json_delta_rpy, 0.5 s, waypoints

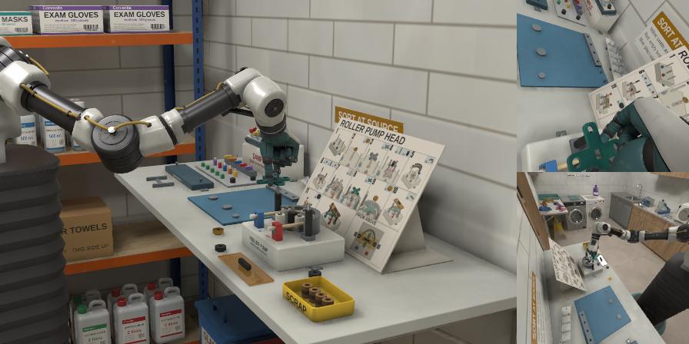R 480 -547 170, 0 1 -100, 82 57 0, 16, tips 15 25 124, 15 68 125, 6 45 62, -10 42 56, -22 42 51. Base. Camera -451 -1739 554, 58 78 -24, 80 -60 0

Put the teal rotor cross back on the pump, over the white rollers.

{"arm": {"position": {"x": 17.6, "y": -50.4, "z": -27.8}, "rotation": {"roll": -0.1, "pitch": -0.1, "yaw": 0.5}, "grip": 0.01, "thumb": {"thumb_x": 1.1, "thumb_y": 16.4, "thumb_z": -4.3}, "index": {"index_x": 2.2, "index_y": -16.0, "index_z": -4.5}, "middle": {"middle_x": 0.0, "middle_y": 0.1, "middle_z": -0.1}, "ring": {"ring_x": -0.5, "ring_y": 1.1, "ring_z": -0.6}, "little": {"little_x": 0.5, "little_y": -0.7, "little_z": 0.1}}, "base": {"forward": -0.2, "left": -0.5, "turn_left": 0.0}}
